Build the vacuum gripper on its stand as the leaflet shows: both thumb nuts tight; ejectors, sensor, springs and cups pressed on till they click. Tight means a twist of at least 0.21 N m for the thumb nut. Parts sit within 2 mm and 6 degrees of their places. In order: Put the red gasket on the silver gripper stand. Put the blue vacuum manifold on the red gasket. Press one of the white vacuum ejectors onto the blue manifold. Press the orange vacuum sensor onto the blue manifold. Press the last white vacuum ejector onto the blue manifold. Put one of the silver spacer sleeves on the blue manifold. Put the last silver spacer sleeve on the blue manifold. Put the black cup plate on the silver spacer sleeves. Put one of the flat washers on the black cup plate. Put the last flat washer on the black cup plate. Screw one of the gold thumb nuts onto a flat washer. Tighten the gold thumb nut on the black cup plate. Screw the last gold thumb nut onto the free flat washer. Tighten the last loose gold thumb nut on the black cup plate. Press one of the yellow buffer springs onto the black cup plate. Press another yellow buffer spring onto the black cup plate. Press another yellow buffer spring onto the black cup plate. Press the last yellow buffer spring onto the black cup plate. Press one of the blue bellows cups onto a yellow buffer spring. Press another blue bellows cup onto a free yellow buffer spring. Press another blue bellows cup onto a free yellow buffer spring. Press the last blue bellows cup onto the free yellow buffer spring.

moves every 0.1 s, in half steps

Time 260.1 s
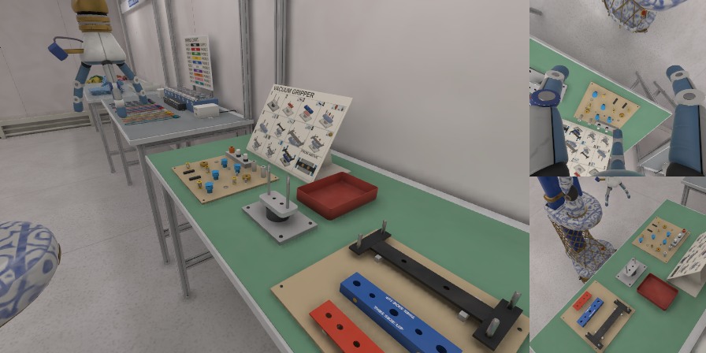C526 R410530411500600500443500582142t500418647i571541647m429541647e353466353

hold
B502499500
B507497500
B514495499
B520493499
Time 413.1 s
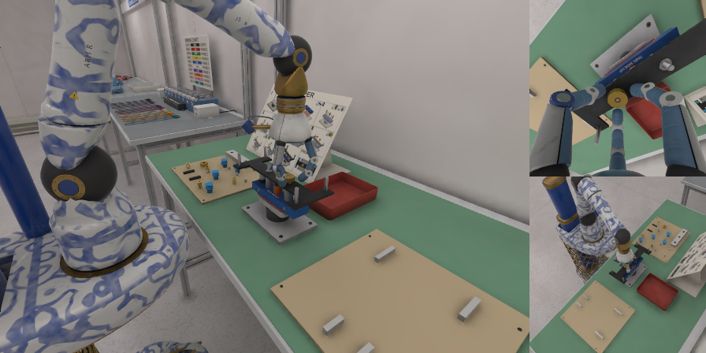C526 R510568394500600500544500590042t500471647i525515646m475514647e441470368

R499500502500388500500
R500500500500388500500t500502500m501500500
R500500500500388500500t500506500i496498500m505498500
R500498500500388500500t500506500e506502485
R500500500500388500500t500506500i496498500m505497500
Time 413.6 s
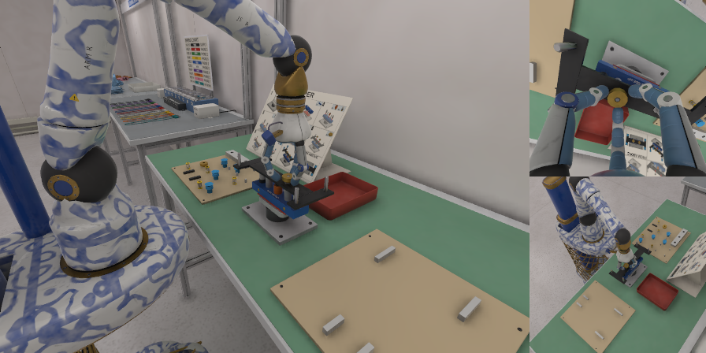C526 R510568394500600500443500582033t500477647i522513647m479513647e442470365

R501500498500388500500t500506500i496497500m504497500
R500500500500402500500t500506500i496497500m504497500
R500500500500424500500t500506500i496497500m505497500
R500500500500468500500t500501499i500500499m502499500
R498500501500520500500t500505497i496498498m506498497
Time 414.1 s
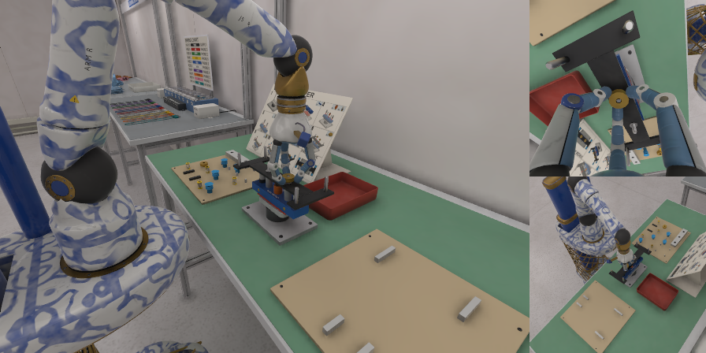C526 R510568394500600500406500535026t500480648i520511647m482510647e442470363

R498500501500564500500t500509496i491495496m509495495
R499500502500596500500t500511496i489495496m510494495
R500500500500610500500t500509496i490497496m508494496
R499498502500612500500t500510496i489496496m509493496
R499498502500614500500t500511495i488495495m510493495
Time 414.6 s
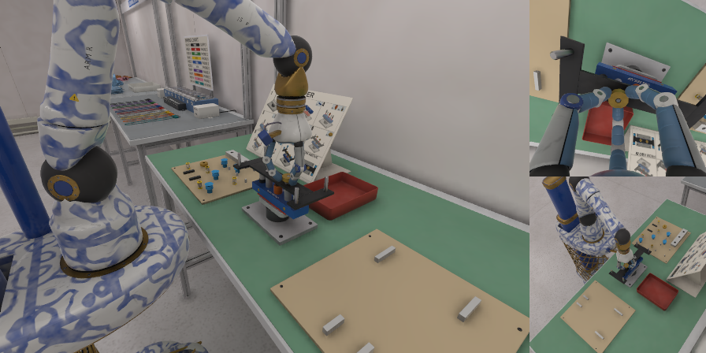C526 R510568394500600500471500596024t500481647i519510646m483510647e442470365

R499500502500614500500
R499500502500612500500i488496495
R499498502500612500500
R501498502500614500500
R501498502500614500500
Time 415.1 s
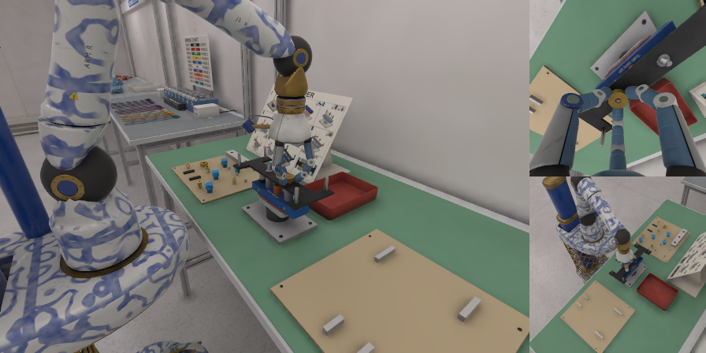C526 R509568394500600500570500571024t500481647i518510646m483510647e441470367

R501498502500612500500
R501498502500612500500
R501498502501614498500
R501498502499614498500
R502498501500612500500i490496495m511492494
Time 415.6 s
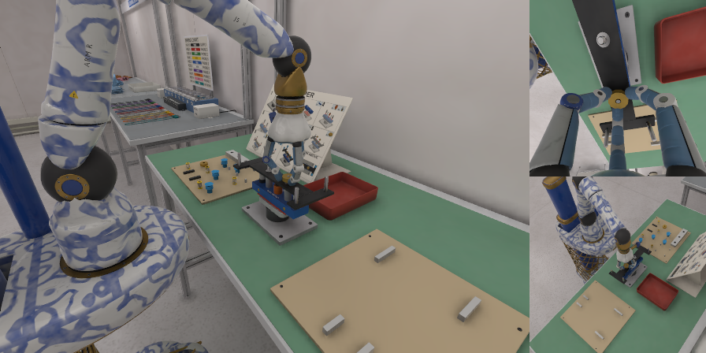C526 R509568394500600500596500473024t500482647i518511646m482510647e440470369

R502500501500612500500
R502498501500614500500
R502498501500614500500
R502498501498612499500
R500498500498612499500
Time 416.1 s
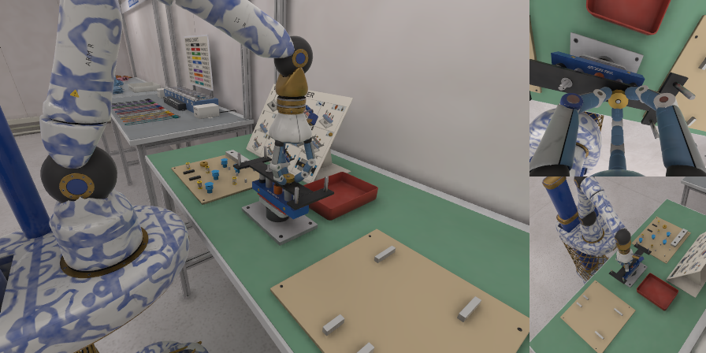C526 R510568394499600500524500403024t500482647i517511646m482510647e440470372

R500498500501612498500
R500498500501612498500t500509496i491495496m511493494
R500498500498604499500t500504498i496497498m505496497
R500498500500588500500t500499500i499500500m499500500
R500498500500560500500i500501500
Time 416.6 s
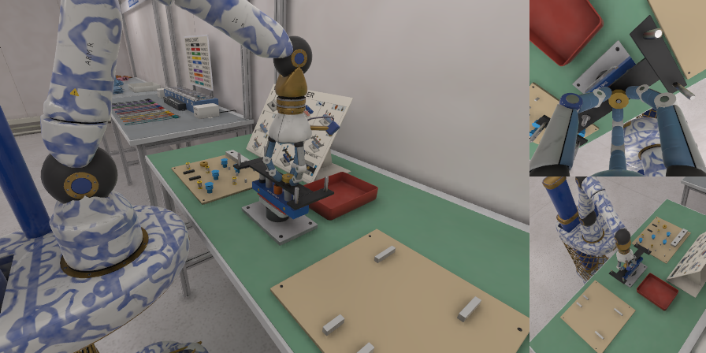C526 R510568394500600500436501423026t500481647i519511646m481511647e439470373

R500498500500526500500t500498500i501501500m498500500
R500500500t500498500m498500500
Rt500497500i502502500m497501500
Rt500492500i507504500m494503500
R500500500500490500500i506503500m496503500
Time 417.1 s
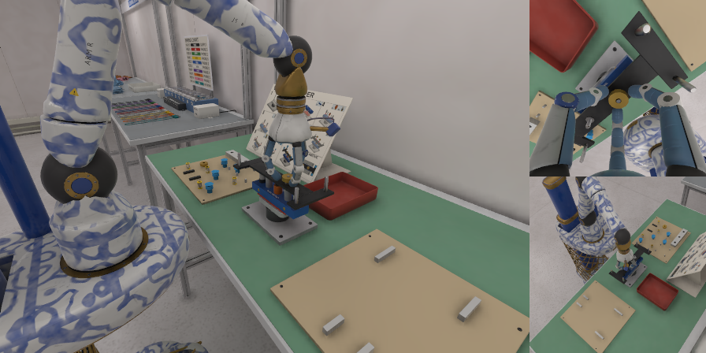C526 R510568394500600500433500426038t500474647i524514646m476513647e439470373

R500500500500462500500i503501500
R500500500500432500500
R500500500500408500500
R500500500500394500500
R500498500500388500500
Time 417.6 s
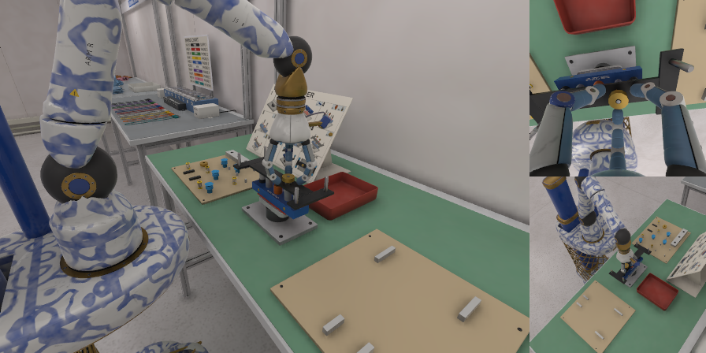C526 R510568394500600500503500400042t500471647i525515646m475514647e439470372

R500498500500386500500
R501500498500388500500
R500500500500388500500
R500500500502388501500
R500500500500388500500
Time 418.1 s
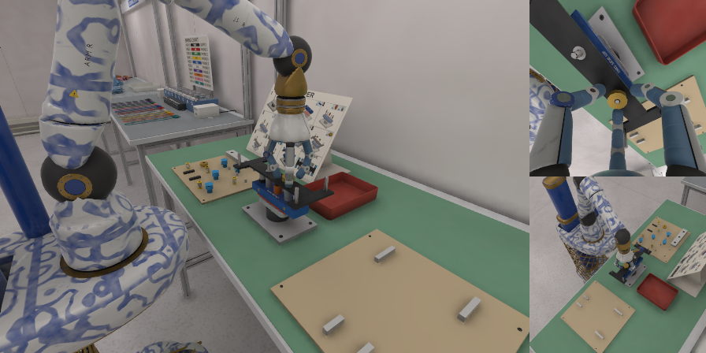C526 R510568394500600500589500454042t500471647i525515646m475514647e440470371

R500500500500388500500
R500500500499388502500
R500500500499388502500
R500500500500388500500
R500498500500388500500
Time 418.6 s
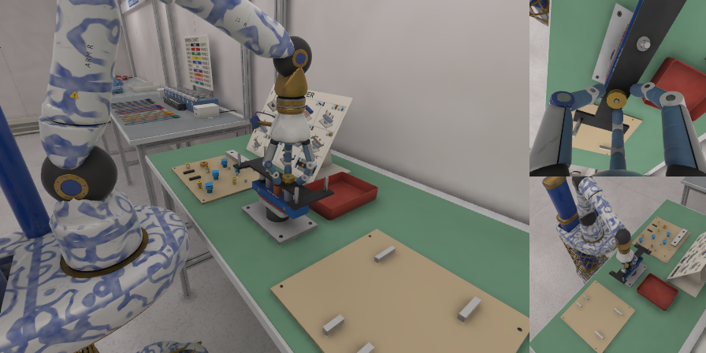C526 R510568394500600500583500555042t500471647i525515646m475514647e441470369

R501498498500388500500e506500485
R500500500502388501500
R501500498500388500500
R500500500500388500500
R499500502499388502500t500505500i497498501m504498500
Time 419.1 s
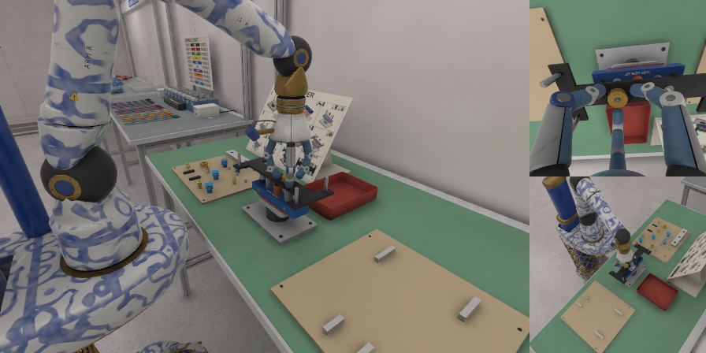C526 R510568394500600500493500600042t500471647i525515646m475514647e442470366

R500500500500388500500t500506500i496498501m505497500
R500500500500388500500t500506500i496498500m505497500
R498500499500388500500t500506500i494497500m505497500
R500500500500394500500t500506500i495497500m505497500
R500500500500414500500t500504500i495497500m505497500
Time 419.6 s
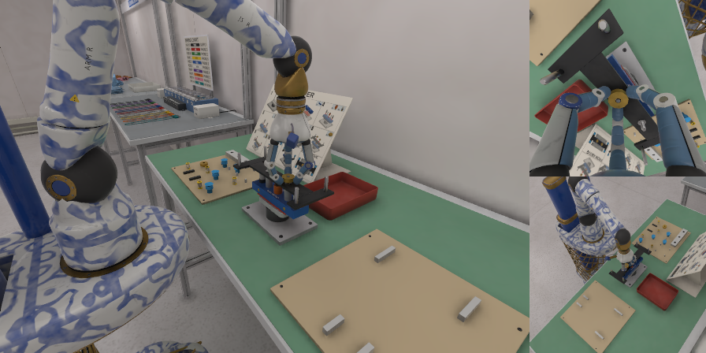C526 R510568394500600500411500546026t500480648i519511648m482510647e442470364

R500500500500446500500i498498499m502499499
R500500500500498500500t500506497i494496497m506497497
R499500502500548500500t500509496i490494495m510494495
R499500502500586500500t500510495i489494494m511493494
R500500500500606500500i487495494m511492494
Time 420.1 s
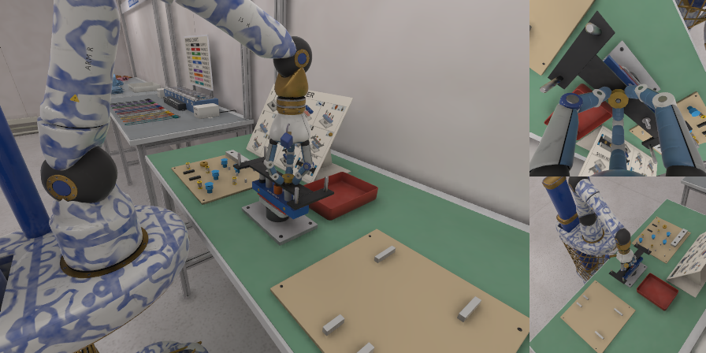C526 R510568394500600500429500571024t500481647i519509647m484510647e442470364

R500498500500612500500
R499498502500612500500t500510496
R499498502500612500500
R499498502500614500500
R499498502500614500500
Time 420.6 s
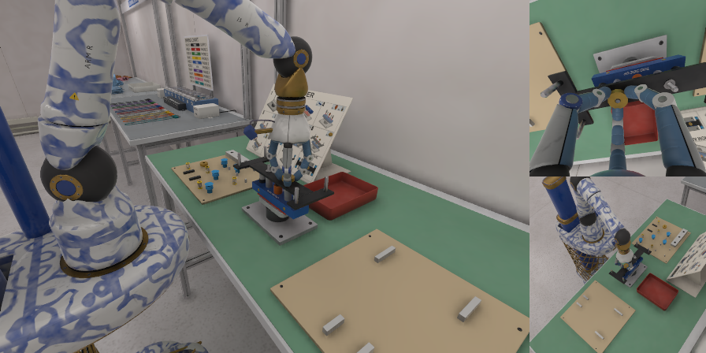C526 R509568394500600500528500596024t500480647i518509647m483510647e441470367

R501498502500612500500i487497495
R501498502500612500500
R501498502500614500500
R501498502500614500500
R502498501498612499500
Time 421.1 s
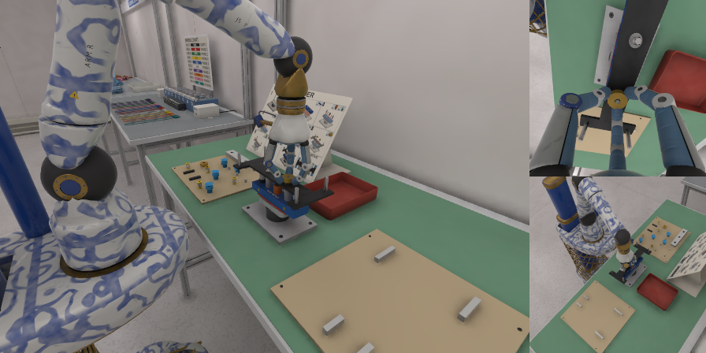C526 R509568394499600500597500523024t500480647i517510646m482509647e441470369

R502498501498612499500
R502498501501612498500
R500498500501612498500
R500498500500614500500
R502498501500614500500
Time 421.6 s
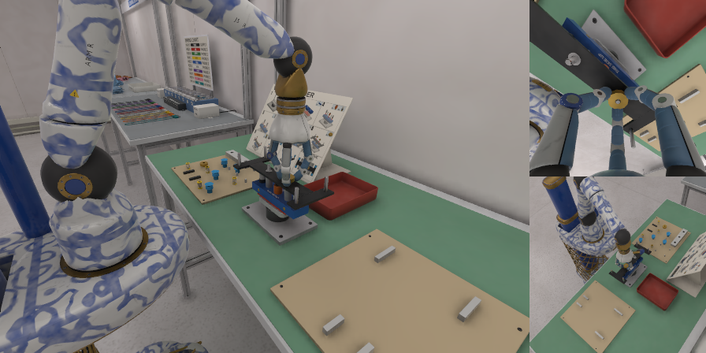C526 R510568394500600500567500426023t500481647i517510647m482510647e440470371

R502498501498612499500
R500498500498612499500
R500498500500614500500
R500498500501612498500
R500500500498608499500t500506497i493497497m508495496
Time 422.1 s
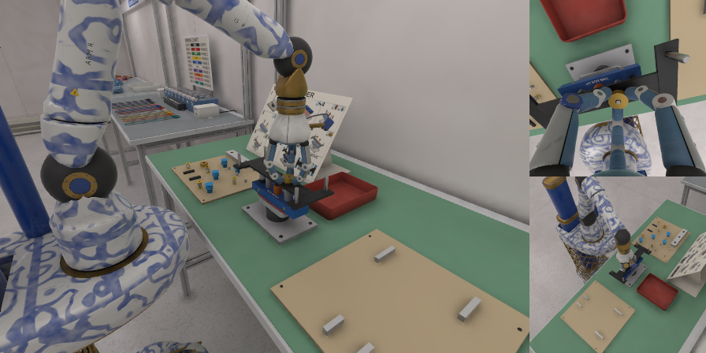C526 R510568394500600500468500405024t500482647i517511647m482510647e439470373

R500498500500594500500t500501499i498499499m502499499
R500498500500572500500t500499500i500501500m499500500
R498498499500538500500t500498500i501501500m499500500
R498500499500512500500t500498500i501501500m498500500
R500500500t500498500i501501500m498501500
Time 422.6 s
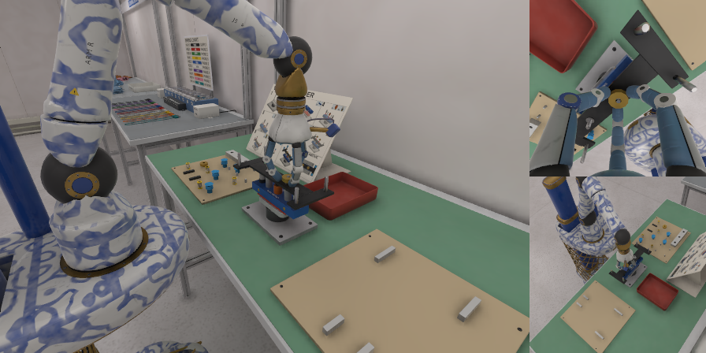C526 R510568394500600500431500428029t500479647i520512647m480511647e439470374

Rt500493500i505503499m494503500
R500500500500496500500t500492500i506504500
R500500500500470500500i504502500
R500500500500440500500
R500500500500414500500
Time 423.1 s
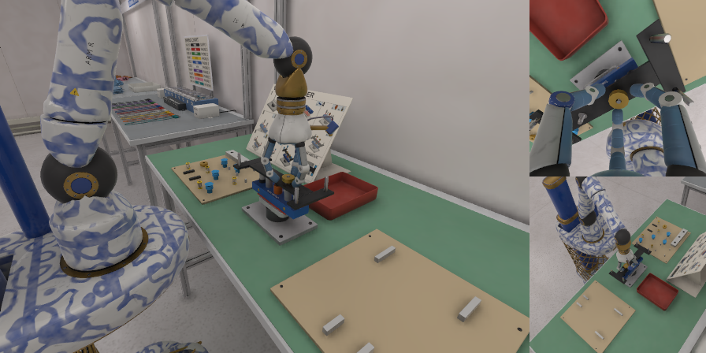C526 R510568394500600500456500410042t500471647i525515647m475514647e439470374

R500500500500396500500
R500498500500390500500
R500498500500388500500
R501500498500386500500
R501500498500386500500
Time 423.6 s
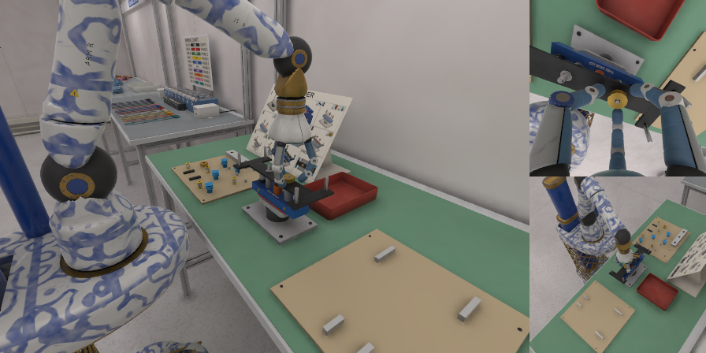C526 R510568394500600500557500418042t500471647i525515647m475514647e440470372

R500500500502388501500
R499500502502388501500
R500500500500388500500e506500487
R501500498500388500500
R500498500500388500500
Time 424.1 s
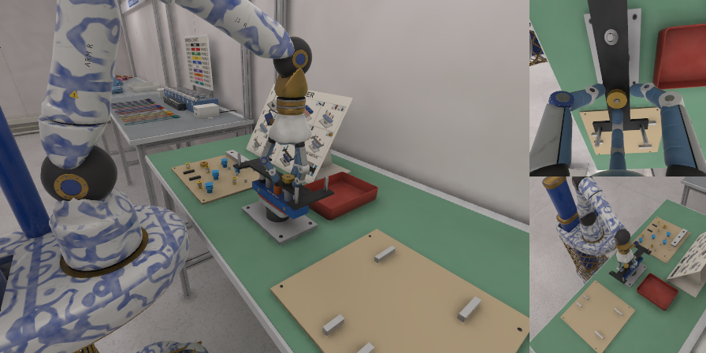C526 R510568394500600500600500509042t500471647i525515647m475514647e441470369

R500500500500388500500
R500500500499388502500
R500500500499388502500
R500500500500388500500
R498500499500388500500
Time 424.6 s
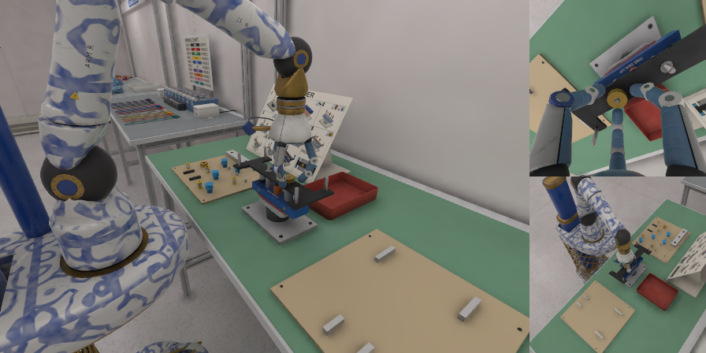C526 R510568394500600500540500591042t500471647i525515647m475514647e441470367

R500498500500388500500
R500500500500388500500t500503500i498498500m503498500
R500500500500388500500t500506500i495497500m506497500
R500500500500388500500t500506500
R500500500500388500500t500506500i495497500m506497500
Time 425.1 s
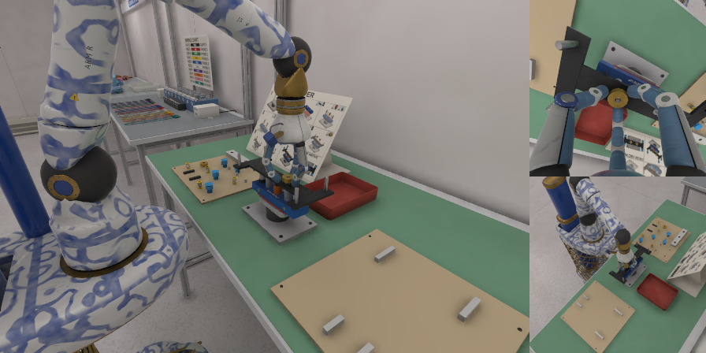C526 R510568394500600500440500580031t500477647i521512647m480512647e442470365

R500500500499390502500t500506500i495497500m506497500
R500500500499406502500t500506500i495497500m506497500
R500500500502432501500t500502499i498499499m502499499
R500500500500484500500t500505498i494496497m506497497
R500500500500536500500t500507496i490493494m511496494
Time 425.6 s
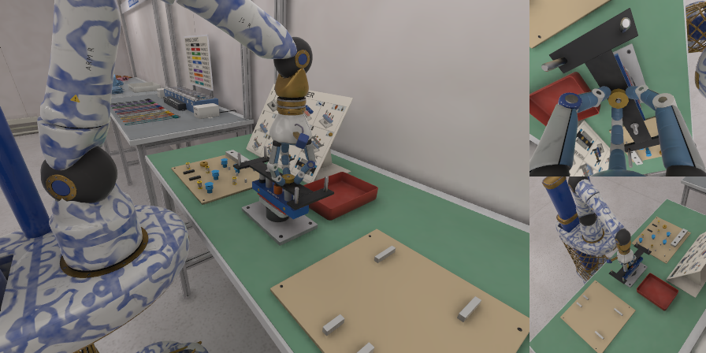C526 R510569394500600500408500539025t500480647i518511647m483509647e443470364

R500498500500576500500i491494495
R498498499501600498500i491495496m509496496
R498498499500610500500t500508497i490495496m510495496
R498498499500612500500i488494495m510495495
R500498500498614499500t500510496i488494494m512495494
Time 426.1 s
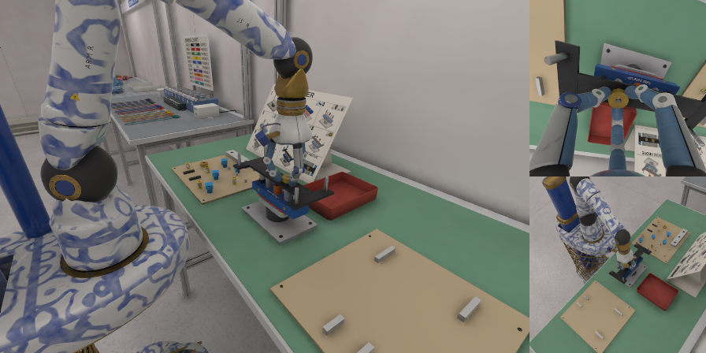C526 R510569394500600500479500598024t500480647i518510647m484509647e442470366

R498498501500614500500
R498498501500612500500
R499498502500612500500
R499498502500612500500
R499498502500614500500
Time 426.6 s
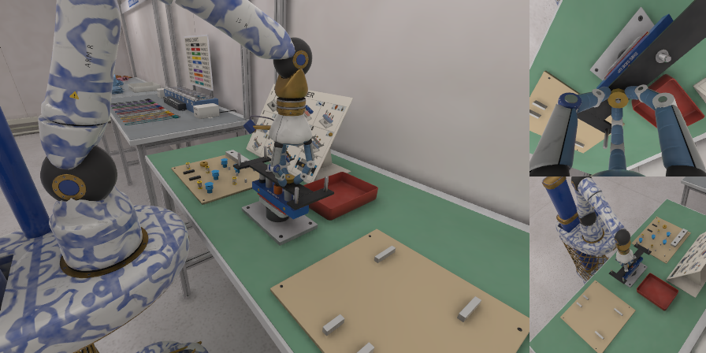C526 R510569393500600500575500566023t500480647i518510647m484508647e441470368

R499498502500614500500
R499498504500612500500
R501498504500612500500
R501498502500612500500
R501498502501612498500
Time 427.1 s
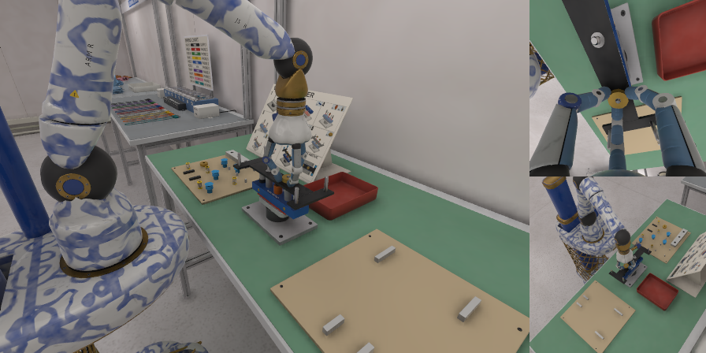C526 R509569394499600500594501466023t500480647i517510646m483509647e441470370

R501498502501614498500
R501498502500614500500
R503498503500612500500
R503498503498612499500
R502498501498612499500i490492495m514496494e498500499
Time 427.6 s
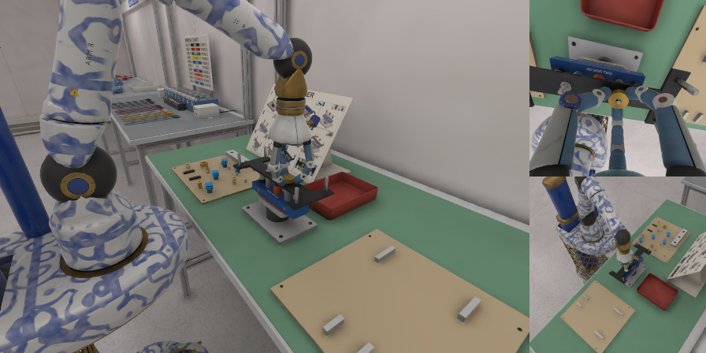C526 R509569394499600500516500401023t500481646i518511646m483509647e440470372

R502498501501614498500
R502498501501612498500t500507497i491494496m511496496
R502498501498598499500t500503499i496498499m504498499
R502498499500580500500t500499500i499501500m499499500
R502498499500550500500t500499500i500501500m498500500
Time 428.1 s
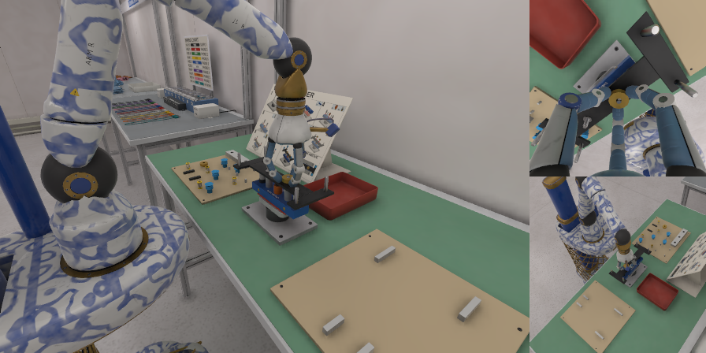C526 R510569394500600500433500426026t500479647i519511647m482511648e439470373

Rt500498499i501501499m498500499
Rt500498499i502502499m498500499
Rt500495500i504503499m495502499
Rt500493501i506503500m493504500
Ri504502500m495503500
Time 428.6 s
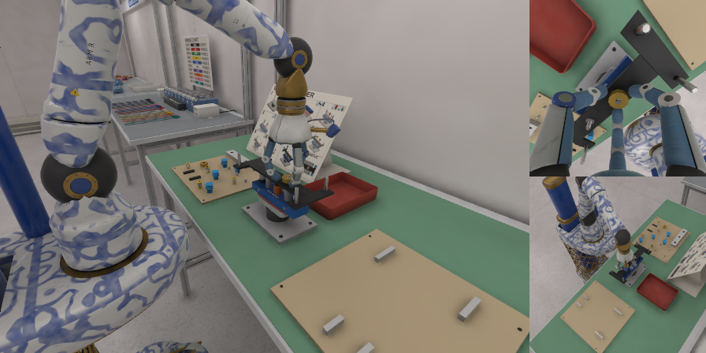C526 R510569394500600500431500428039t500473647i524514646m476514647e439470373

R500500500500486500500t500497500
R500500500500460500500
R500500500500432500500
R498498499500410500500
R498498499500398500500
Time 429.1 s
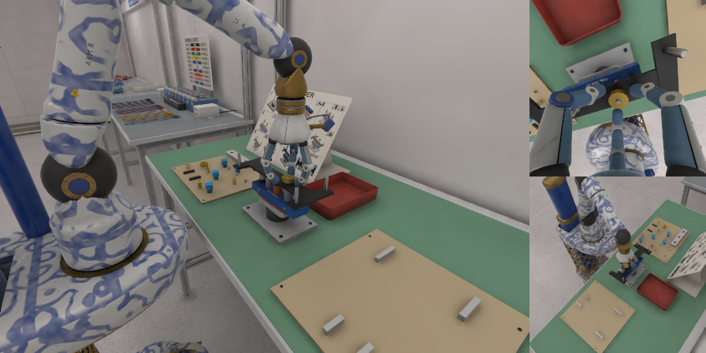C526 R509569394500600500481500402042t500471647i525515646m475514647e440470372

R501500498500396500500
R501500498502396501500
R500500500502394501500
R500498500500394500500
R500498500500394500500
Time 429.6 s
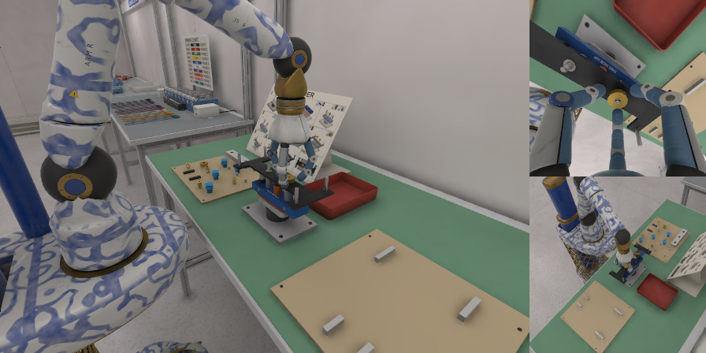C526 R510568394500600500572500430042t500471647i525515646m475514647e440470371

R500500500500394500500
R500500500500394500500
R500500500500394500500
R500500500499394502500
R499500498499394502500
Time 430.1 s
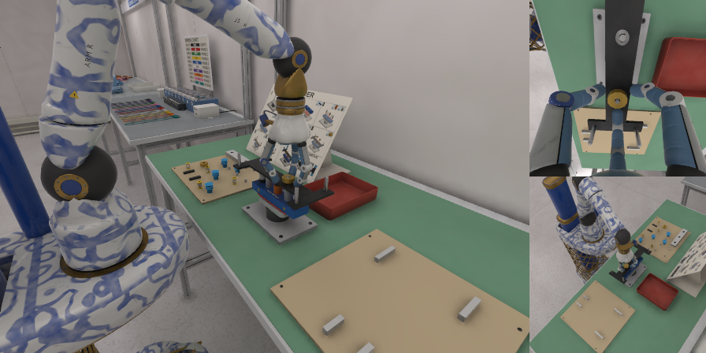C526 R509569394500600500597500523042t500471647i525515646m475514647e441470369

R500500500500394500500
R500498500502394501500
R500498500500394500500
R500500500500410500500
R500500500500438500500
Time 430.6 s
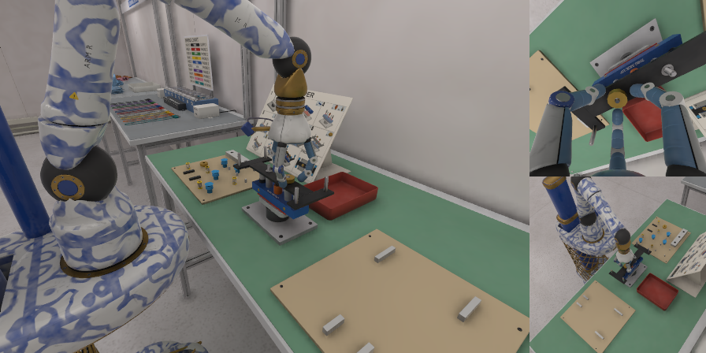C526 R509568394500600500541500591042t500471647i525515646m475514647e441470367

R500500500500464500500
R500500500
hold
hold
Rt500505500i496498500m504498500
hold
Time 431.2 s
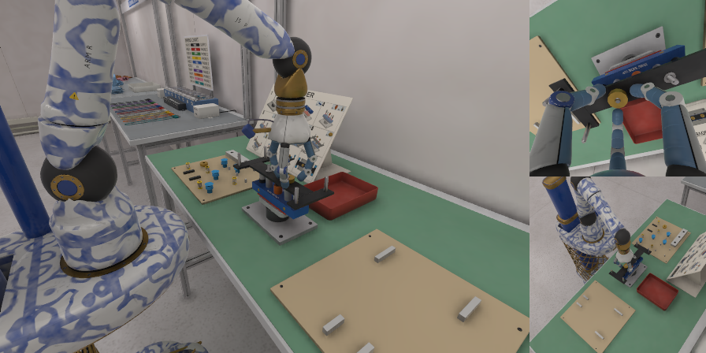C526 R510568394500600500531500595040t500472647i524514646m475514647e441470367

Rt500505500i496498500m504498500
Rt500505500i496498500m504498500
Rt500505500i497498500m504498500
Rt500505500i496498500m504497500
Rt500499500i496498500m504497500
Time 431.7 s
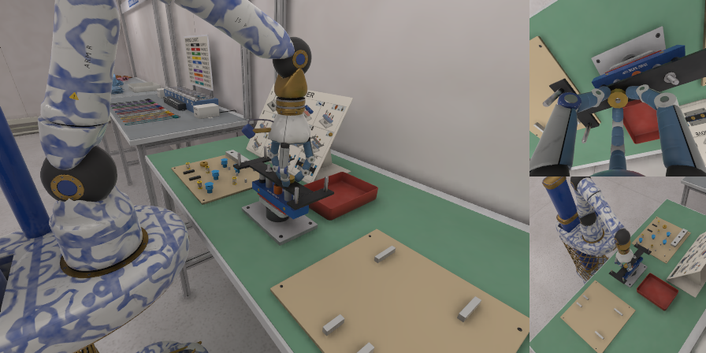C526 R510568394500600500532500595026t500480647i518511647m481511647e441470367

Rt500501500i500499500m501499500
Rt500508497i493495497m508495496
Rt500515494i486491492m516491491
Rt500518491i480489488m520488487
Ri481489489m519488489
hold
Rt500516492
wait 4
R499496502
hold
hold
R499498502500516500500
R499498502500536500500
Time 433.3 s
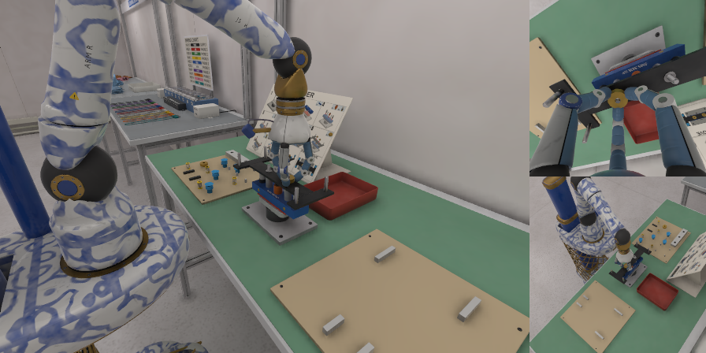C526 R510569394500600500536500593023t500481646i517510646m483510646e441470367

R499496502500558500500
R500496500500576500500i483488490m517487489
R500498500500584500500
R499496502500582500500
R499496502500568500500
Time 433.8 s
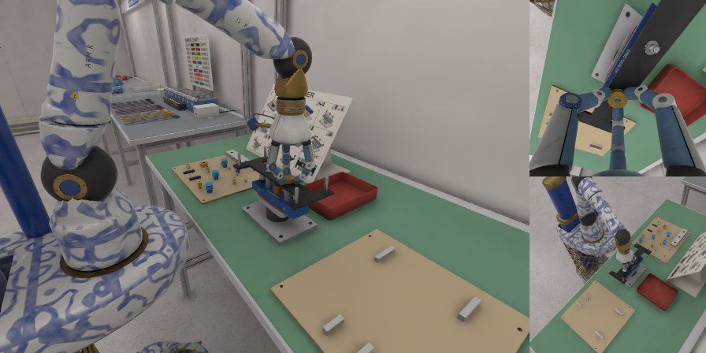C526 R510569394500600500586500551023t500481646i516510646m483510646e441470369

R500498500500554500500
R499496502500542500500
R499496502501538498500
R499496502501538498500
R499496502500536500500
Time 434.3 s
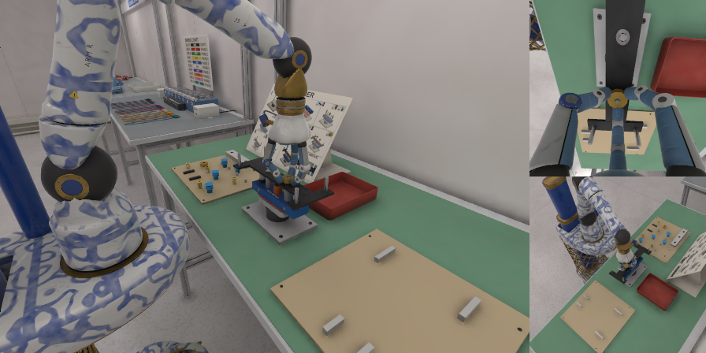C526 R510569394500600500599500510023t500481646i517510646m483510646e440470369

R499496502500536500500
R499496502500536500500
R499496502500536500500m517486489
R499496502500538500500
R499496502500538500500
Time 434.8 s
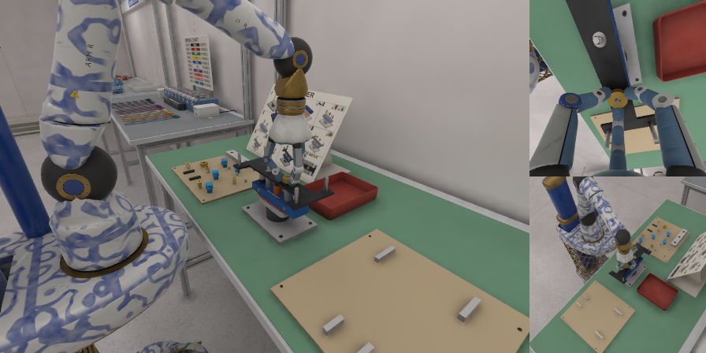C526 R510569394500600500597500476023t500481646i517509646m483510646e440470370

R499496502501536498500
R499496502501536498500
R499496502500536500500
R499496502500538500500i482490489m516485489
R499496502500536500500
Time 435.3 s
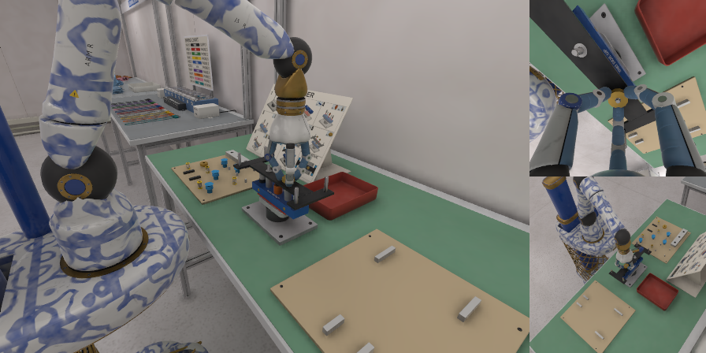C526 R509569394500600500583500444023t500481646i518508646m484511646e440470371

R499496502500526500500
R501496502500518500500i480491489m515485490
R501498502501514498500i479492489m515488491
R501498502501512498500
R500500500500498500500
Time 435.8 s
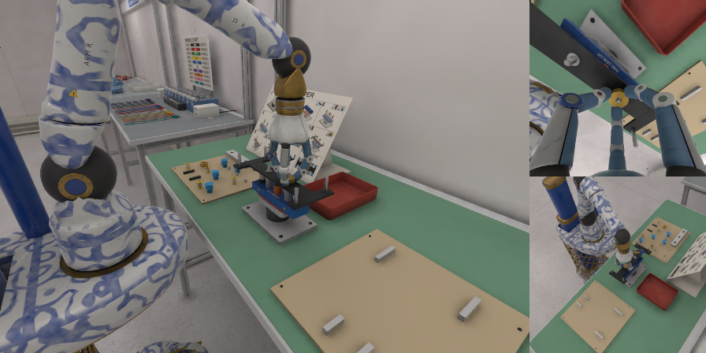C526 R509569394500600500572500430022t500482646i519508646m483508645e440470371

hold
hold
hold
hold
R502498501500510500500i478492488m516490491
R503498503500520500500
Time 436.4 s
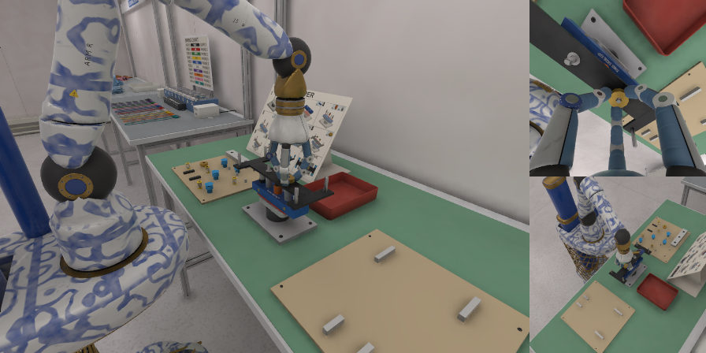C526 R509569394500600500572500431022t500482646i519509646m483508645e440470371

R503498503500524500500
R504498501500526500500
R504498501500526500500
R504498501500526500500
R504498501500526500500
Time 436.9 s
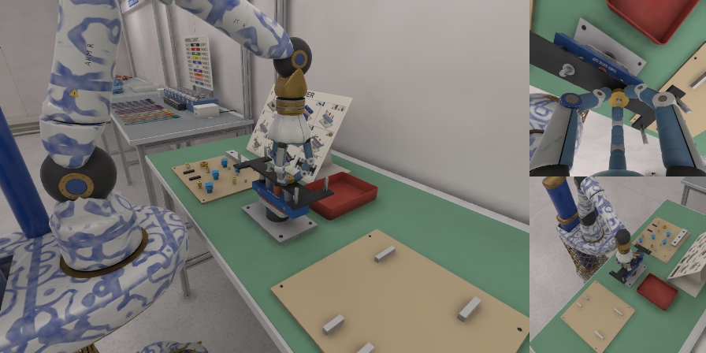C526 R509569394499600500555500416022t500482646i519508646m484509646e440470372

R504498501501524498500i477494488
R504498501501518498500
R504498501500514500500
R504498499500512500500
R504498499500510500500t501516492i476495488m514487491
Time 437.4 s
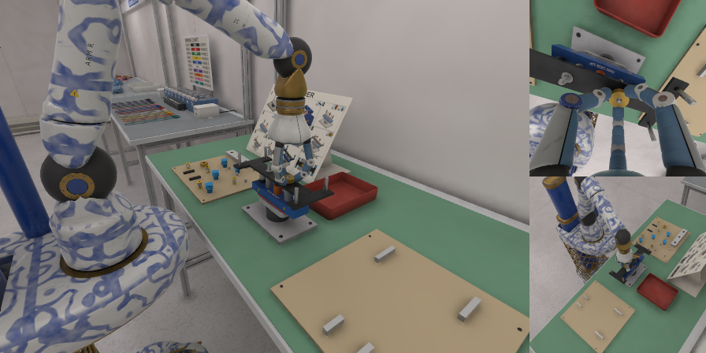C526 R509569394499600500542500409022t500482646i519508646m484510646e440470372

R504498499501510498500
R504498499501510498500
R504498499500510500500t501516492i476497488m514485491
R502498499500508500500
R502498499500508500500
